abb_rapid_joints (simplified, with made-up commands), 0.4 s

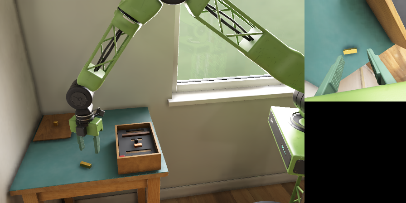R joints -15 51 94 0 35 110, 895 227 77, 0 0 -100, -100 8 0, 56. Torso joints 669. Base. Camera 494 939 681, 19 -87 -45, -98 -21 0
MoveAbsJ [-15.2,50.8,94.2,-0.2,35.3,110.0], v10, fine, tool0;
g_MoveTo 55.8;
Set_torso [668.8];
Set_base [0.0,0.0,0.0];

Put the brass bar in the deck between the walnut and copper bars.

MoveAbsJ [-15.6,53.9,91.0,-0.3,34.9,115.4], v150, fine, tool0;
